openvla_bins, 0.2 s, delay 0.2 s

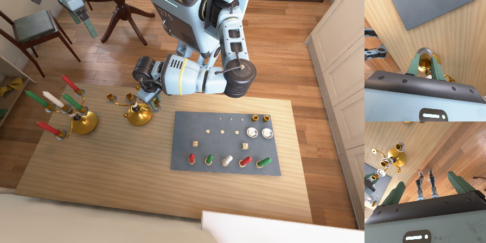R -381 -370 659, 3 42 91, -72 -62 31, 110. L -121 -84 764, 3 43 90, -61 72 -33, 28. Base. Camera 837, -3 -42 -91

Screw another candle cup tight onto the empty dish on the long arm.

128 128 128 128 128 128 255 126 128 132 128 128 128 41 128 128 128
